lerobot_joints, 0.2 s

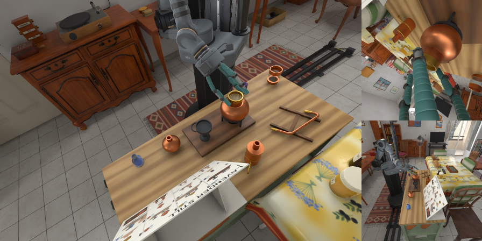R joints 78 -129 26 131 131 38 -82, 325 289 189, 19 77 -61, -15 -59 -79, 82. Torso joints 693. Base. Camera 828 414 722, -46 -41 -79, -49 86 -16
{"j1.pos": 78.5, "j2.pos": -128.9, "j3.pos": 26.4, "j4.pos": 131.2, "j5.pos": 131.0, "j6.pos": 38.4, "j7.pos": -81.6, "grip.pos": 64, "t1.pos": 693.4, "forward.pos": 0.0, "left.pos": 0.0, "turn_left.pos": 0.0}

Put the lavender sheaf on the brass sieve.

{"j1.pos": 77.5, "j2.pos": -126.6, "j3.pos": 19.6, "j4.pos": 135.3, "j5.pos": 126.9, "j6.pos": 36.4, "j7.pos": -77.1, "grip.pos": 64, "t1.pos": 693.5, "forward.pos": 0.0, "left.pos": 0.0, "turn_left.pos": 0.0}
